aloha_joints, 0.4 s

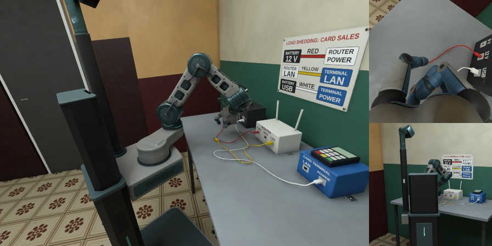R joints -21 73 31 112 -59 47 33, 537 -6 80, 24 65 -72, 76 -59 -28, 27, tips 0 -20 157, -22 0 96, 0 26 157, 16 0 128. Torso joints 548. Base. Camera -195 -624 497, 54 75 -39, 78 -61 -10
[-0.360, 1.276, 0.534, 1.962, -1.026, 0.820, 0.580, 0.17, 0.000, -0.020, 0.157, -0.022, 0.000, 0.096, 0.000, 0.026, 0.157, 0.016, 0.000, 0.128, 0.548, 0.000, 0.000, 0.000]

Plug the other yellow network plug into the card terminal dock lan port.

[-0.175, 1.029, 0.727, 1.734, -1.188, 1.193, 0.445, 0.17, 0.000, -0.021, 0.157, -0.023, 0.000, 0.097, 0.000, 0.027, 0.157, 0.018, 0.000, 0.125, 0.548, 0.000, 0.000, 0.000]
